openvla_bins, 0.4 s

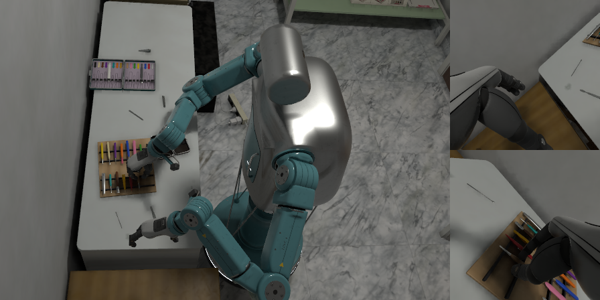R -292 90 1596, -12 56 82, -97 11 -22, 4, tips 15 33 125, 15 61 125, 7 44 74. L -201 258 1340, -13 56 82, 99 0 15, 96, tips 15 12 123, 21 -106 124, 4 -106 125. Base. Camera 1598, 13 -56 -82

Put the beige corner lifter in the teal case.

127 129 129 128 128 128 10 128 128 128 128 128 128 128 128 128 128 128 128 128 128 128 255 128 128 128 128 128 128 128 128 128 128 128 128
